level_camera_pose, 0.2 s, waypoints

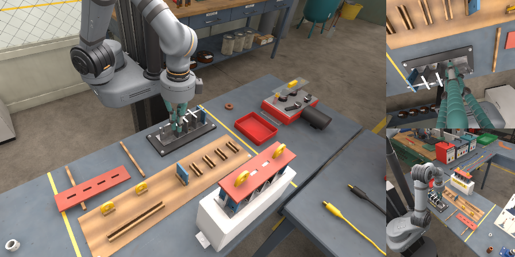R -23 524 530, 0 100 0, -38 0 -93, 8. Base. Camera 595, 4 71 71, 100 -6 0
R494631383500600500462500407008 B500500500

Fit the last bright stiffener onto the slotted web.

R494631383500600501462500407000
